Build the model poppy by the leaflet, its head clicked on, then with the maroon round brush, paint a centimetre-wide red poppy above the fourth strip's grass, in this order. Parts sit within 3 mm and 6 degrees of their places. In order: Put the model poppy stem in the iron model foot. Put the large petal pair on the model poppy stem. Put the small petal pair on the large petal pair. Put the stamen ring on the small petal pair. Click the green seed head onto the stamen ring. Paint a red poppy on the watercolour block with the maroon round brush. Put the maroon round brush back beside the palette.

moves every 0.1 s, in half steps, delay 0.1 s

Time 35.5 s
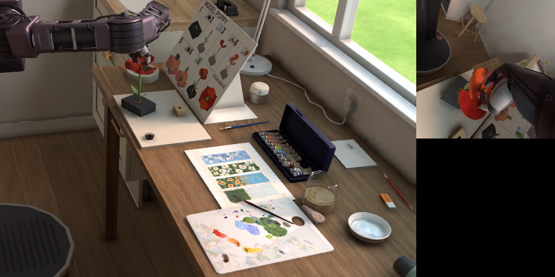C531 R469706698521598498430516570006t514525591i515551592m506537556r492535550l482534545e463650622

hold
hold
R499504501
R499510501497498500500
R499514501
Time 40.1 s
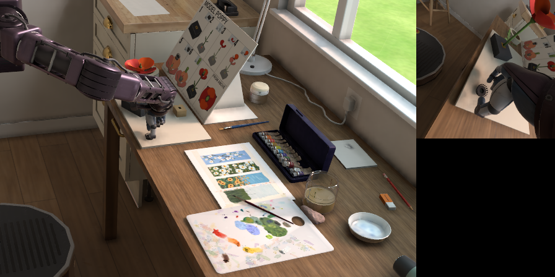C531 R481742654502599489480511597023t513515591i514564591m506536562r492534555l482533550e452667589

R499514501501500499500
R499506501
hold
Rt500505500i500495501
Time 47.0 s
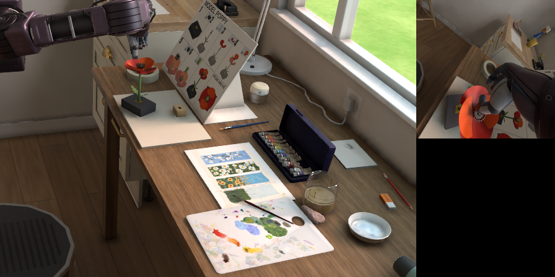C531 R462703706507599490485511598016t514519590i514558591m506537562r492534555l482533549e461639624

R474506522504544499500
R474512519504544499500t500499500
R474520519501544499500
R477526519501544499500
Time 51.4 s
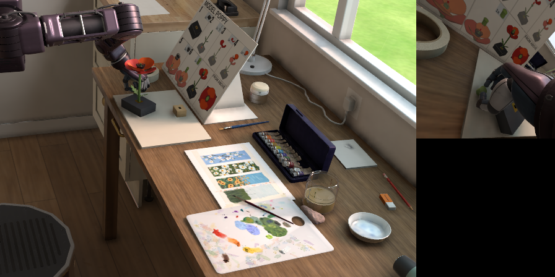C531 R465741719500600500600500504006t515525590i516550591m506537561r492534554l482533549e459659665

R499490501t500504498i500496498m500500497l501501498
R497478503t500502499i500498499r500500498
R494466511499492499500m500500497r500500498l500500498
R488458520497482497500l500500498
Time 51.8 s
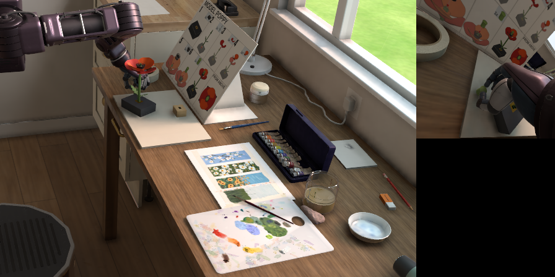C531 R465738719500600500600500504006t515525591i515550591m506537557r492534552l482534547e459658664

R485438528497474497500r500501499e491448503
R487418527497470497500
R497398511499466499500
R504392487500464503500
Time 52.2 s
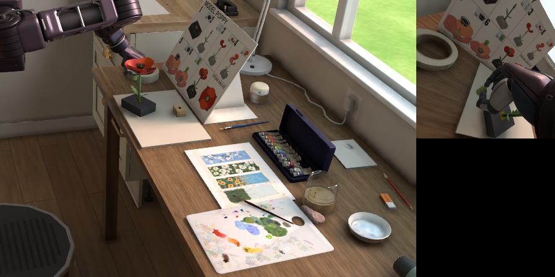C531 R463728723502600498598498519006t515525591i515550592m506537556r492534550l482534545e457649664

R510394462503462503500r500501499e507424404
R514402442503460503500t500503498i501497498e503430385
R514416428501460501500i501496498m500500499r500501498l500501499
R515430421501462501500t500504498i501495498m500501498
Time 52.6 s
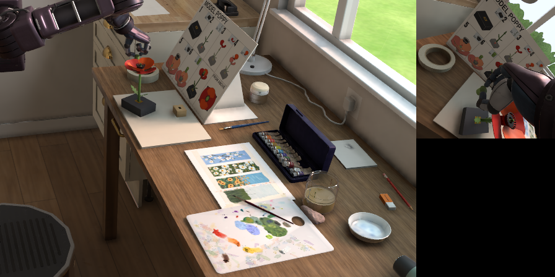C531 R466706716501600500589499546006t515525590i515550591m506537555r492535550l482534545e458635648

R515452424501462501500t500505498r500501498l500501499
R515474432499462501500t500505497i501494497l500500499
R511492445499464501500m500500499l500500499
R506504458499470501500t500507497i501492497e491508436
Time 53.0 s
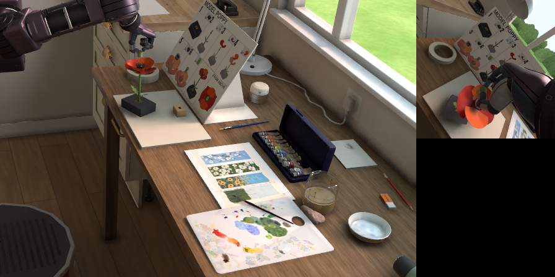C531 R469698702501600500574499567006t515525590i515550592m506538554r492536548l482535543e457631624

R502506476500482500500
R500502492t500505498i501494498
Rt500503499i501496498m500500501
Rm500500502r500499501l500500501
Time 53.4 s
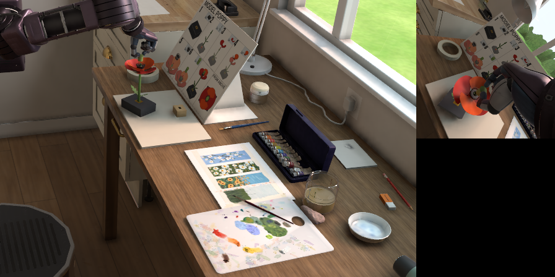C531 R469698697500600501567499575006t515525590i515550593m506538553r492536547l482535543e456632616

Rr500499502
R499504501m500499502l501499502
R499512501
R499516501
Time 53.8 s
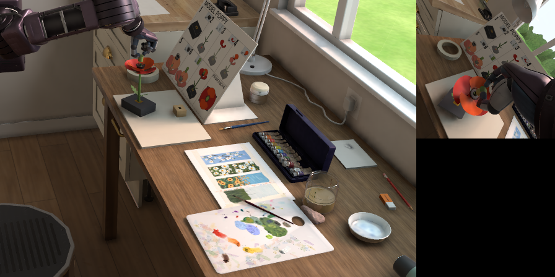C531 R470699697500600501567499574006t515525591i515550593m506537555r492535549l482534545e456632616

R499516501
R499512501
R499506501501500499500
hold
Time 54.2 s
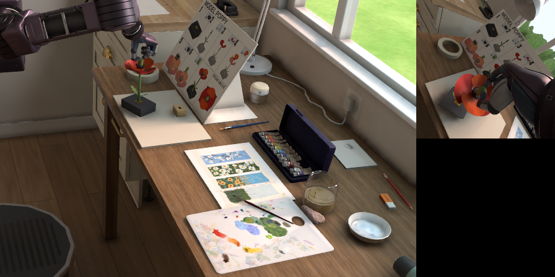C531 R470702697500600501567499574006t515525591i515550592m506537556r492535549l482534545e457634616

hold
hold
R499502501506500503500
R499506501508500506500
R499510501507500504500
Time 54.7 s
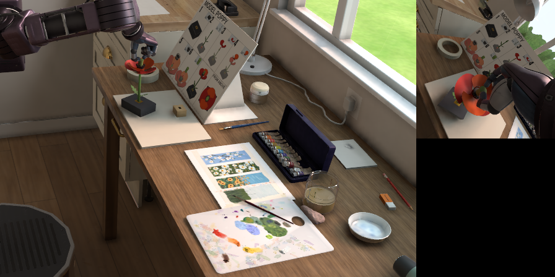C531 R470702697501600501567498574006t515525591i515550592m506537556r492535549l482534545e458635615

R499512501
R497516500t501504498i501495498
R497520500m500501499
R500518500t501505498i501494498r499500499l500501499
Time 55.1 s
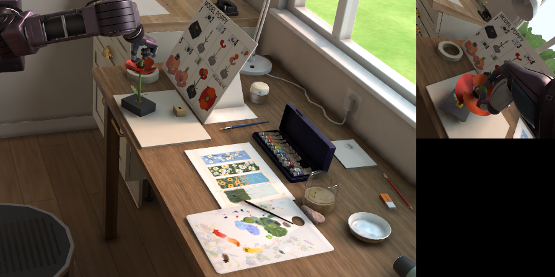C531 R470703698499600506567497574006t515525590i515550592m506537556r492535549l482534545e458637614

Ri501493498m500501498r499501498
Rt501506499i501492498l500501498
Rt501506498m500500498
Rr500500499l500500499
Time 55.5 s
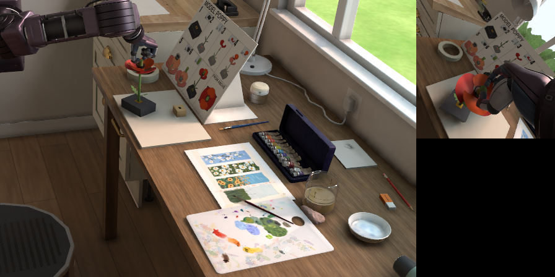C531 R470703698499600506567496574007t515525590i516551591m506538554r491536548l482535543e458637614

R499512499
R499504499
R500496500
R500490500
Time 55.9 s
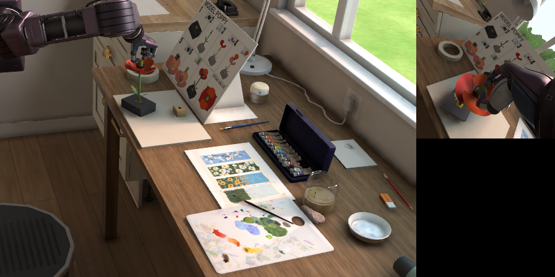C531 R470703697499600506567497574006t516525590i516550592m506538553r491536547l482535543e458637614

R499488501
hold
R497494500
R499498501
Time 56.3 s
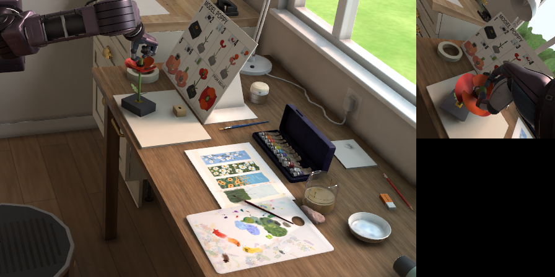C531 R470701697498600505567497574006t516525591i516550592m506538553r491536547l482535543e458636614

hold
hold
hold
R497502500500496500500
R497504500500494500500
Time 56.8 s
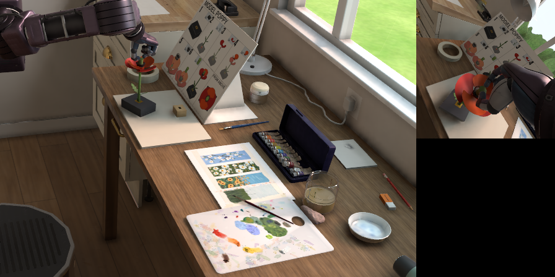C531 R470701698498600505567497574006t516525591i516550592m506538553r491536547l482535543e458636614

R497506500500492500500
R499506501500492500500t500506497i500495497
R499504501t500502499i500498499
R499502501t500499500i500501500
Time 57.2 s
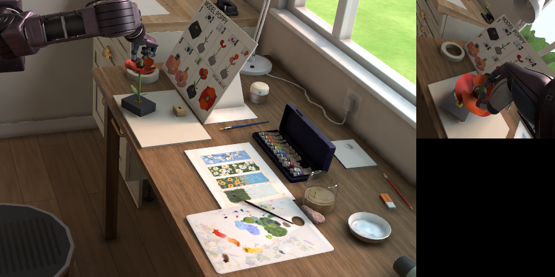C531 R470702697498600505563497578006t516525591i515550592m506538553r491536547l482535543e458637613

Rt500496500i500503500
Rt500494500i500506500
Rt499495500i499509500m500499504r500500501l500500501
Rt499498500m500500505r500498505l501498505
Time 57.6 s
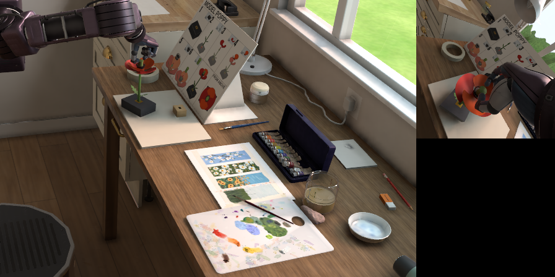C531 R470703697498600505563497578013t516520591i515554592m506538553r491536547l482535543e458637613

Rt499500500m500500506r500499504l500499503
Rm500500505l501498503
Rm500499504r500499503l501499502
Rt499500500l501499502
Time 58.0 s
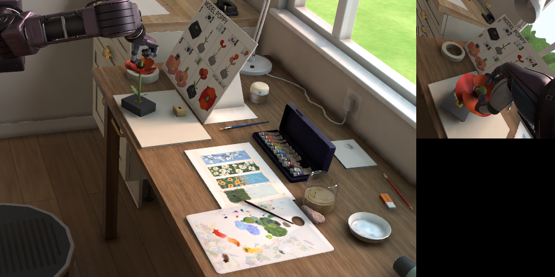C531 R470703697498600505563497578016t515519591i514560592m506537560r491535551l482533547e458637613

Rm500500502r500499503
Rl500500501
hold
R497490500l500500501e494488500
R497472500
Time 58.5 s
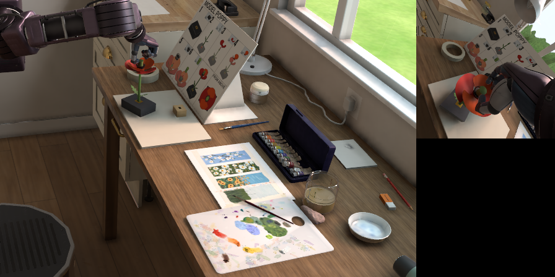C531 R470703697498600505563497578017t514519591i514560592m506537562r491533555l482532549e458637613

R496454501l500501501
R497446503
R499456501
R499476501
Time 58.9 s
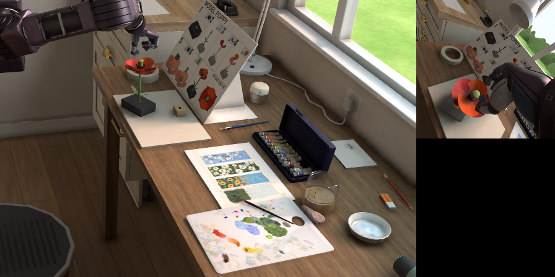C531 R470696697498600506563497578017t514519591i514560592m506537562r491533555l482533550e455632612

hold
hold
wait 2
B500498500
B501493500
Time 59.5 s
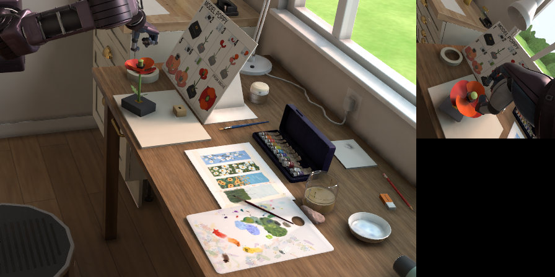C531 R470693697498600505563497578017t514519591i514560592m506537562r491533555l482533550e455631612

B502486500
B504477500
B505469500
B506462500
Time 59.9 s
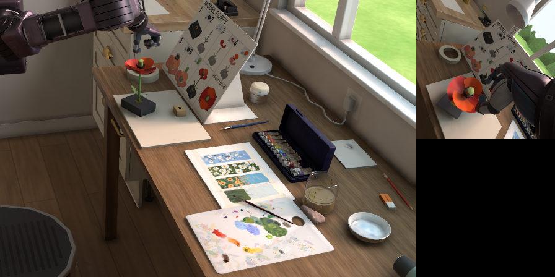C531 R471693694498600505563497578017t514519591i514560592m506537562r491533555l482533550e457631607

B506456500
B507449500
B508444500
B509440500
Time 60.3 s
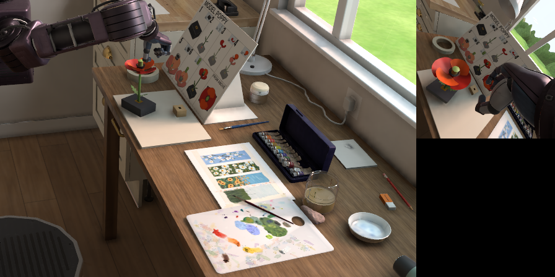C531 R481693678498600505563497578017t514519591i514560592m506537562r491533555l482533550e466631592

B509437500
B509435500
B510433500
B510431500
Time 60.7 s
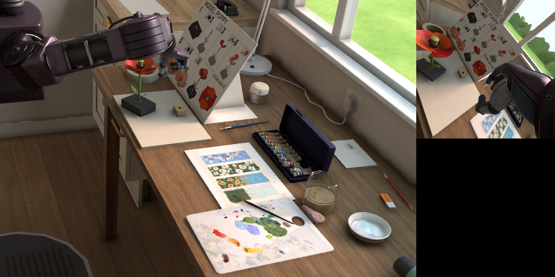C531 R494693655498600505563497578017t514519591i514560592m506537562r491533555l482533550e479631569

B510432500
B510433500
B509437500
B509440500
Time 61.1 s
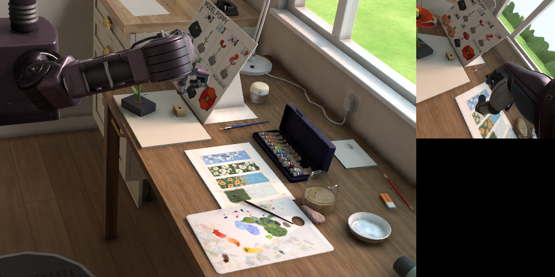C531 R508693630498600506563497578017t514519591i514560592m506537562r491533555l482533550e493631544

B508444500
B508448500
B506454500
B506460500
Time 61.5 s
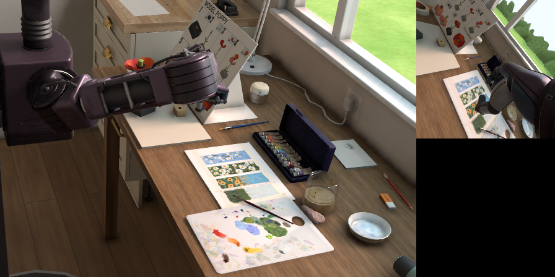C531 R520693609498600505563497578017t514519591i514560592m506537562r491533555l482533550e505631524

B505467500
B504476500
B502483500
B501491500
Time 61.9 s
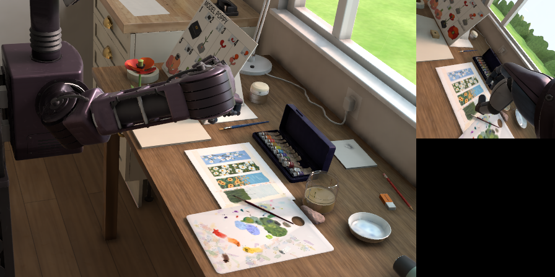C531 R527693597498600506563497578017t514519591i514560592m506537562r491533555l482533550e512631512

hold
hold
R500502500t501501500i500498500
R510518493t500502499i500498499
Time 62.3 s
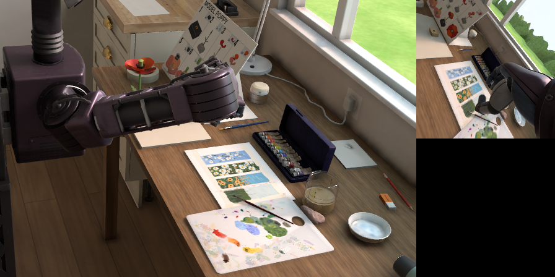C531 R528693595498600505563497578017t514519591i514560592m506537562r491533555l482533550e513631510

R524538485499498499500t500504499i500495498m500500499r500501499l500500499
R541564477499496499500t500502500i500499500m499500500r500500501l501500500
R553582468496494499500t500502499i500497499m500500499r500501500l500500499
R560594464496492499500t500502501i500498501m500500501r500500501l500500501
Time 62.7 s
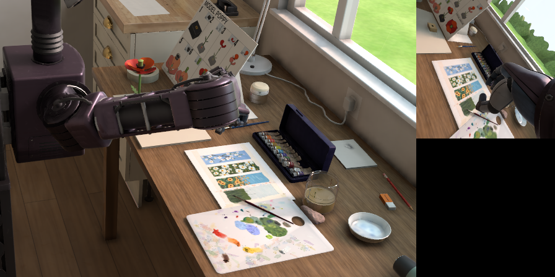C531 R531697593498600505562497578012t514522590i514556591m506537562r491534554l482533550e514635508

R561596463497492497500t500501500i500498500m500499500l500499500e514570480
R560596464497494497500t500501501m500500501e513572485
R560594464497494497500t500501499i500498499m500500499e511578489
R558596465497494497500t501500500i500500501m500501500
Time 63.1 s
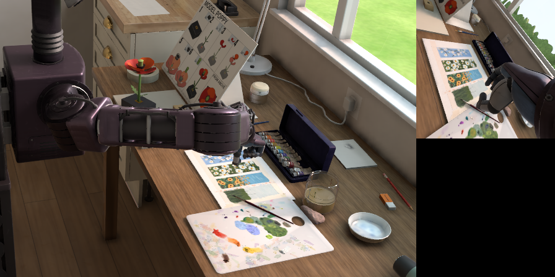C531 R544717586499600502558499582009t514524590i515554591m505536562r492534555l482532550e517648505

R556592465497494497500t501500500i500500501l500501500
R543580475497494497500i500501500m500500501e506550506
R529560483e504546504
R513536493e501532501
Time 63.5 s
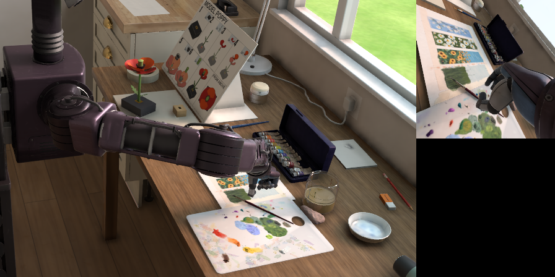C531 R555735579500600500554500584009t515524590i515554592m505537562r492534556l482533550e519660505

Re500510500
hold
hold
hold
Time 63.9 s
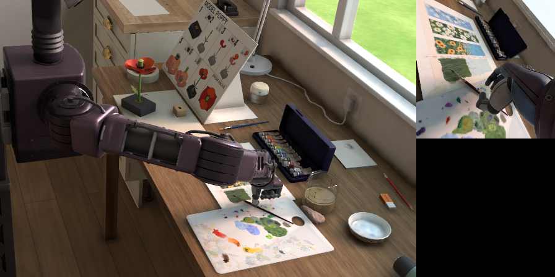C531 R557740578500600500554500584009t515524590i515555591m505536563r492534556l482533550e519663506

R497510500
R499522501499498501500
R499530501
R499526501
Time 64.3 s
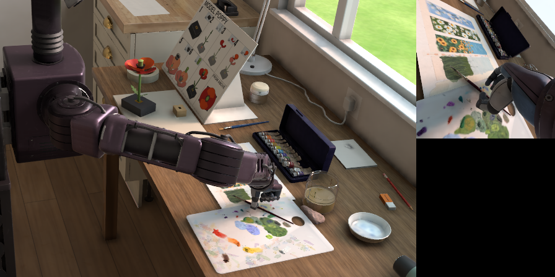C531 R557743578500600500553500585009t515524590i515555591m505536563r492534556l482533550e520665506

R497516500
hold
hold
Rt499505500i500496501
hold
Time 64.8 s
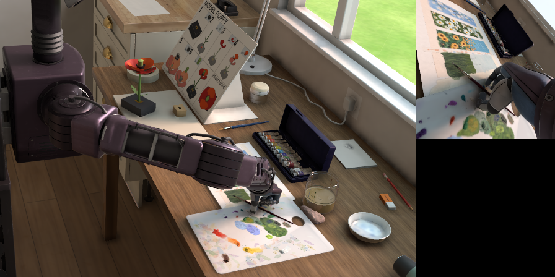C531 R557745578500600500553500585009t515524590i515554591m505536563r492534556l482533550e520666507

Rt500504500
Ri500496501
R499502499i500496501
Rt500502500i500496501
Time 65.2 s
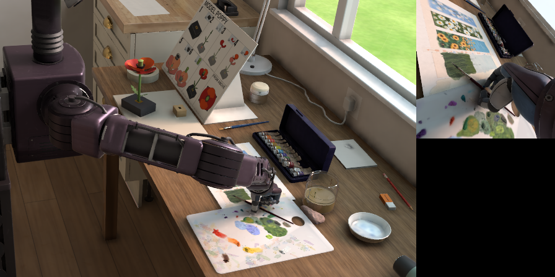C531 R557745578500600500553500585002t514529590i515551591m505536563r492534556l482533550e520666507

Rt500503500i501495500
Rt500504500i501496500
Rt500499500i500499500
Rt500502498i500499499m500500499r500500499l501500499
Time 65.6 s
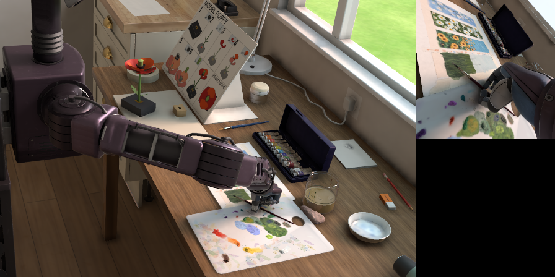C531 R557745578500600500553500585000t515531591i516545591m505536563r492534556l482533550e520666507

Rm500500497r500500498l501500498
Ri500498500r500500497
R499500499i500498500m500500497l500500498
R500498500m500500498r500500498
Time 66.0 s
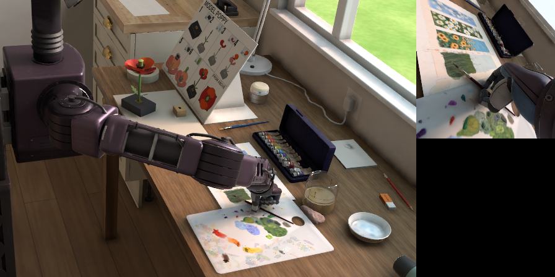C531 R557745578500600500553500585000t515531590i516545591m506537560r492534554l482533548e520667507

Rm500500498r500501498l500500499
R499498501
R497496500
hold
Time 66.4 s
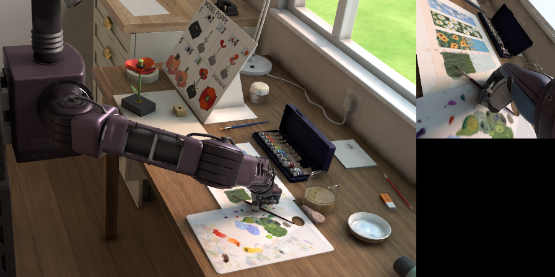C531 R557745578500600500553501585000t514531590i516545591m506537558r492534552l482533547e520666507

R499494501
R499492501
R499488501
R497482500
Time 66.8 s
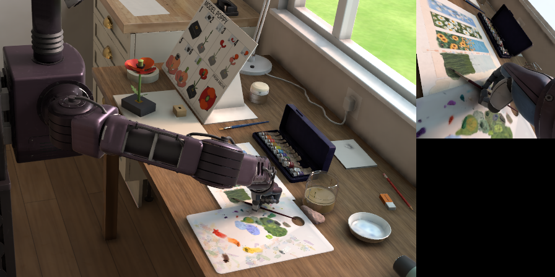C531 R557745578500600500553501585000t514531590i516545592m506537558r492535551l482533547e520666507

R496478501
R497476503
R499478501
R499486501
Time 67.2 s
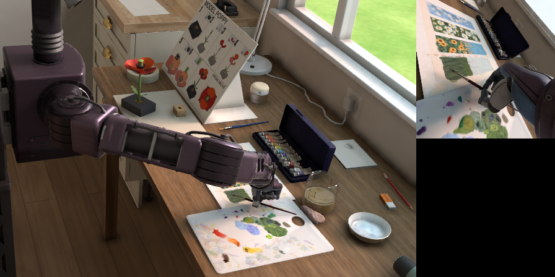C531 R557741578500600500553501585000t514531590i516545592m506537558r492535551l482533547e520664506

hold
hold
R503484503500500497500
R508468503496500493500
